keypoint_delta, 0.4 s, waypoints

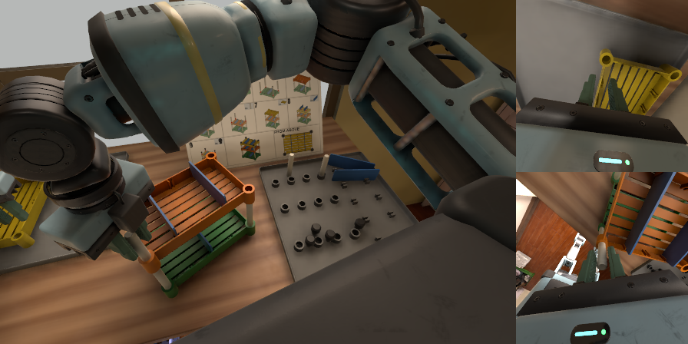R -184 329 173, 1 100 0, 32 -1 95, 22. L -574 470 314, 0 100 1, -96 0 -27, 24. Base. Camera 544, 0 71 70, 100 0 0

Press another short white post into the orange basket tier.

R500493500498501490504501508 L500498500500501500500501500 B500500500
